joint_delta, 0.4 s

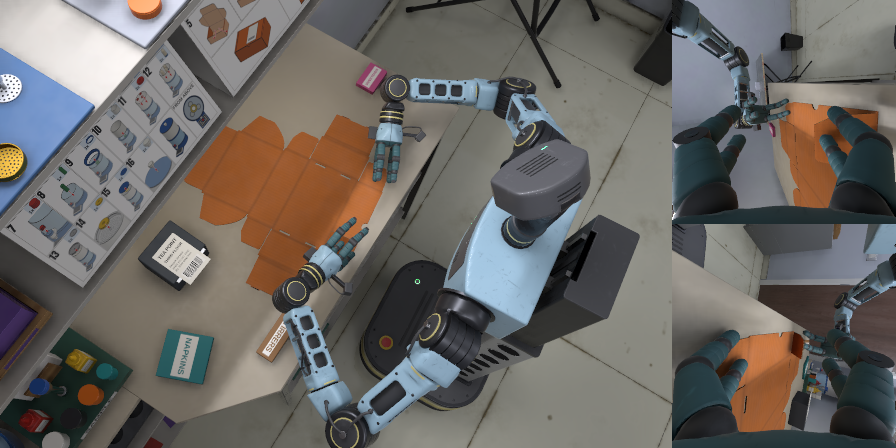R joints 22 50 -32 103 120 -85 -84, 359 -116 60, -36 85 -38, -15 35 92, 91, tips 19 -54 131, 19 53 131, -19 53 131, -19 -51 132. L joints 21 59 -36 115 126 -66 -77, 350 82 94, -21 -92 -34, 7 33 -94, 90, tips 18 53 131, 19 -53 131, -19 -53 131, -19 50 132. Torso joints 677. Base. Camera 225 529 1491, 12 -31 -94, -88 -48 5

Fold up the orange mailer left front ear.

R499494495492499498498501t499500500i500500500m500500500r500471490 L486464473470464512473501t500500500i500500500m500500500r500503499 B500500500
